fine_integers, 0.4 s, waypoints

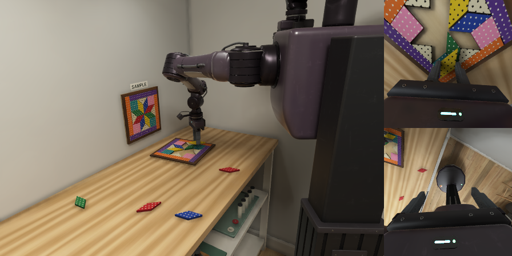R 305 28 472, 0 0 -100, 0 -100 0, 110. L 533 401 48, 0 0 -100, 93 37 0, 34. Base. Camera -632 327 528, 94 8 -33, 7 -100 -4
30532,2839,47169,31389,17,-10,11000,53273,40094,4776,17571,26012,13,3356,0,0,0

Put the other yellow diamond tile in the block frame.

30614,2792,47143,31404,10,-17,11000,53337,40081,4766,17774,25903,-44,42,-3271,1921,3
